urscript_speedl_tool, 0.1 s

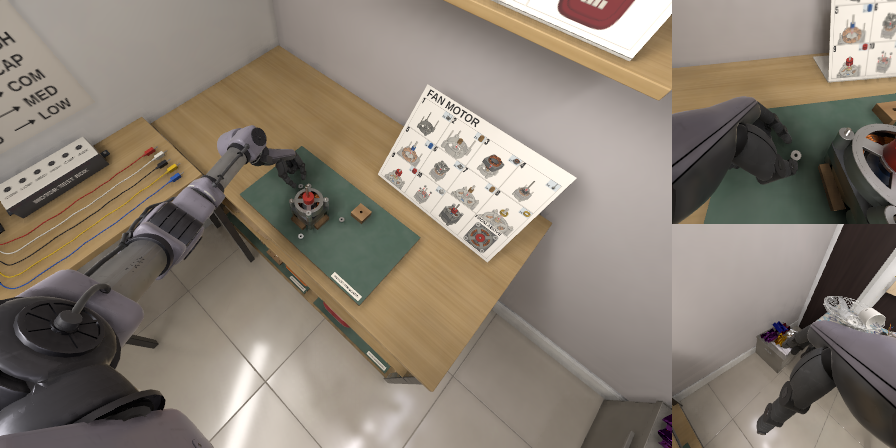R 430 587 -134, 12 94 32, 94 0 -35, 96, tips 15 -12 123, 26 105 124, 5 106 125, -16 106 122, -40 102 103. L -120 794 555, 36 87 -34, -54 -11 -84, 13, tips 15 -27 124, 22 -66 125, 5 -43 74, -11 -40 66, -27 -38 59. Base. Head 43 63. Camera 833, 0 89 45, 100 0 0

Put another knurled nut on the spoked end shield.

speedl(in_tool([0.000, 0.000, 0.000, 0.00, 0.00, 0.00]), a=5) # right
rq_move(0) # right
set_thumb([0.000, 0.000, 0.000]) # right
set_index([0.000, 0.000, 0.000]) # right
set_middle([0.000, 0.000, 0.000]) # right
set_ring([0.000, 0.000, 0.000]) # right
set_little([0.000, 0.000, 0.000]) # right
speedl(in_tool([0.005, 0.003, 0.047, 0.00, 0.00, 0.00]), a=5) # left
rq_move(222) # left
set_thumb([0.000, 0.000, 0.000]) # left
set_index([0.000, 0.000, 0.000]) # left
set_middle([0.000, 0.000, 0.000]) # left
set_ring([0.000, 0.000, 0.000]) # left
set_little([0.000, 0.000, 0.000]) # left
set_base([0.000, 0.000, 0.00])
set_head([0.00, 0.00])
